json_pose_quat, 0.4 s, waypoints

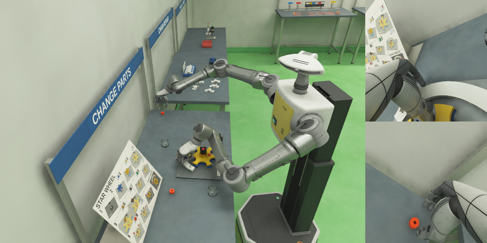R 762 -613 73, 0 1 -100, 96 -27 0, 46, tips 13 20 134, 25 82 135, 7 82 135, -11 43 71. L 642 -29 31, 2 -3 -100, -94 -33 -1, 24, tips 15 -22 122, 17 -79 123, 7 -47 80, -11 -44 71. Base. Camera 696 1084 1070, -4 -83 -56, -100 8 -5
{"right": {"position": [0.762, -0.613, 0.073], "rotation": [0.002, -0.796, -0.605, -0.002], "gripper": 0.046, "thumb": [0.013, 0.020, 0.134], "index": [0.025, 0.082, 0.135], "middle": [0.007, 0.082, 0.135], "ring": [-0.011, 0.043, 0.071]}, "left": {"position": [0.642, -0.029, 0.031], "rotation": [0.004, 0.815, -0.579, 0.017], "gripper": 0.024, "thumb": [0.015, -0.022, 0.122], "index": [0.017, -0.079, 0.123], "middle": [0.007, -0.047, 0.080], "ring": [-0.011, -0.044, 0.071]}, "base": [0.000, 0.000, 0.000]}

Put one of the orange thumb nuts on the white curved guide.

{"right": {"position": [0.762, -0.613, 0.056], "thumb": [0.013, 0.019, 0.134], "middle": [0.007, 0.081, 0.135]}, "left": {"position": [0.642, -0.027, 0.051], "gripper": 0.025, "ring": [-0.011, -0.044, 0.070]}}
